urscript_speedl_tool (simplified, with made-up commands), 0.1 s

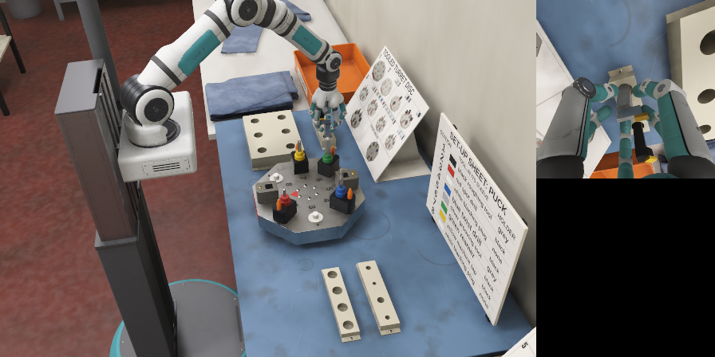R 136 1107 1610, -1 100 0, -46 0 89, 44, tips 0 -30 146, 28 -9 146, 17 24 146, -18 24 146, -28 -9 146. Base. Camera 1192, -4 64 77, 100 6 0

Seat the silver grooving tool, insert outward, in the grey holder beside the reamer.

speedl(in_tool([0.003, 0.000, 0.015, 0.00, 0.00, 0.00]), a=5)
rq_move(184)
set_thumb([0.000, 0.000, 0.000])
set_index([0.000, 0.000, 0.000])
set_middle([0.000, 0.000, 0.000])
set_ring([0.000, 0.000, 0.000])
set_little([0.000, 0.000, 0.000])
set_base([0.000, 0.000, 0.00])
